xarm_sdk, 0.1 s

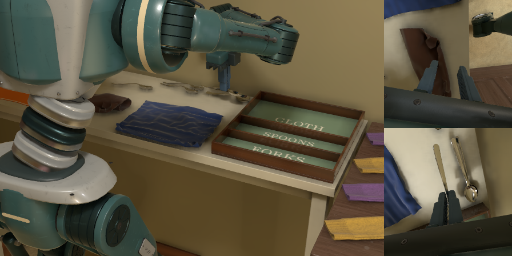R 554 -173 61, 12 -4 -99, 97 -20 12, 5. L 347 145 113, -1 0 -100, -92 40 1, 36. Base. Camera -886 -650 719, 82 33 -46, 38 -93 1
right.set_servo_cartesian([554.5, -173.3, 61.4, 173.0, 0.6, 78.2])
right.set_gripper_position(35)
left.set_servo_cartesian([346.5, 145.2, 112.7, 179.5, -0.3, -113.7])
left.set_gripper_position(275)
base.move(0.0, 0.0, 0.0)

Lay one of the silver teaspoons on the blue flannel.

right.set_servo_cartesian([520.6, -158.9, 72.4, 173.0, 0.6, 82.2])
right.set_gripper_position(36)
left.set_servo_cartesian([346.1, 145.1, 112.9, 179.5, -0.3, -113.7])
base.move(0.0, 0.1, 0.0)
